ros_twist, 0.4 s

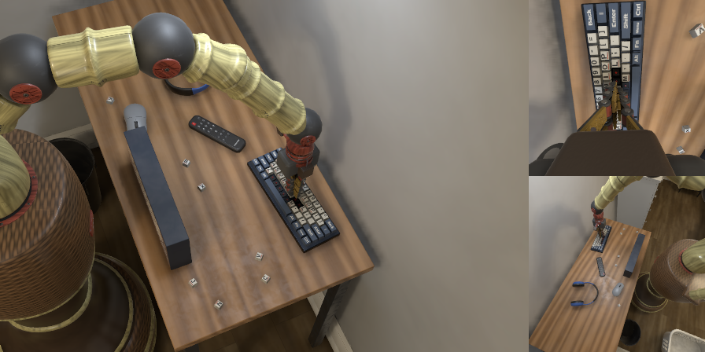R 701 68 49, 1 0 -100, -93 -38 -1, 0. Base. Camera 456 -691 1401, 11 51 -85, 99 -13 5

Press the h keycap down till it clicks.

twist: {linear: {x: 0.001, y: -0.006, z: 0.042}, angular: {x: 0.00, y: 0.00, z: 0.00}}
gripper: {position: 0.000}
cmd_vel: {linear: {x: 0.000, y: 0.000}, angular: {z: 0.000}}
